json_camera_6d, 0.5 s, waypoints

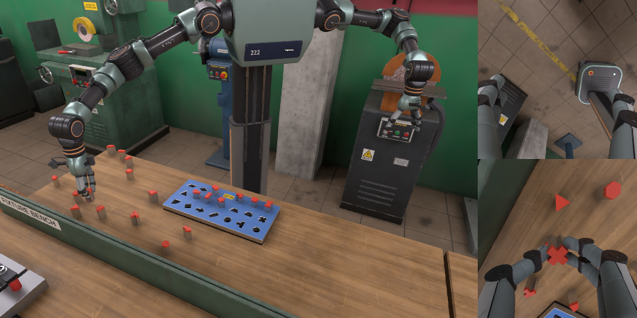R -495 107 999, -1 84 54, -23 -52 82, 15, tips 0 -17 145, 12 15 146, -12 15 146. L 645 -119 1214, -1 84 54, -96 15 -25, 126, tips 0 75 145, 12 -74 147, -12 -74 147. Base. Camera 730, 0 -85 -53
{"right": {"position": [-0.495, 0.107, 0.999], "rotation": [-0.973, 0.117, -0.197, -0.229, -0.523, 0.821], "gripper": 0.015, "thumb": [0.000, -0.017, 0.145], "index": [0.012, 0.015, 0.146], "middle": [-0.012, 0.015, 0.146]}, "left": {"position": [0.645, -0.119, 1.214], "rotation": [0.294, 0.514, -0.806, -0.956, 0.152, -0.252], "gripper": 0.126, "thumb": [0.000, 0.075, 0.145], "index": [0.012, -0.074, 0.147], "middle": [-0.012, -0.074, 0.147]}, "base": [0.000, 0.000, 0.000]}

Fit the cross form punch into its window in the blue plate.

{"right": {"position": [-0.497, 0.102, 1.003], "rotation": [-0.974, 0.116, -0.197, -0.229, -0.519, 0.824], "gripper": 0.001, "thumb": [0.000, -0.006, 0.141], "index": [0.012, 0.007, 0.144], "middle": [-0.012, 0.007, 0.143]}, "left": {"position": [0.644, -0.124, 1.218], "rotation": [0.294, 0.510, -0.809, -0.956, 0.153, -0.251], "gripper": 0.126, "thumb": [0.000, 0.075, 0.145], "index": [0.012, -0.074, 0.147], "middle": [-0.012, -0.074, 0.147]}, "base": [0.009, 0.000, 0.033]}
